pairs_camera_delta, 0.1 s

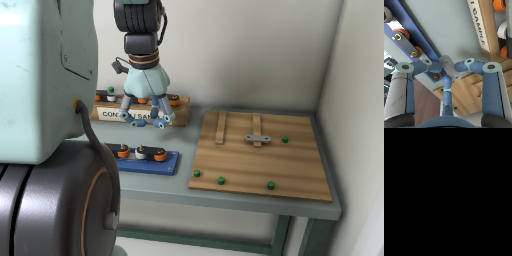R -91 -11 731, 2 79 61, 93 -24 28, 24, tips 0 -21 132, 19 11 133, -15 7 132. Base. Camera 1326, -1 -82 -57

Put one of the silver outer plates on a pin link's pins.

position x=-49 y=+10 z=-14 grip=-15 thumb thumb_x=+0 thumb_y=+3 thumb_z=-1 index index_x=-6 index_y=-4 index_z=-4 middle middle_x=+3 middle_y=+1 middle_z=-1 | base forward=+0 left=+0 turn_left=+0.0
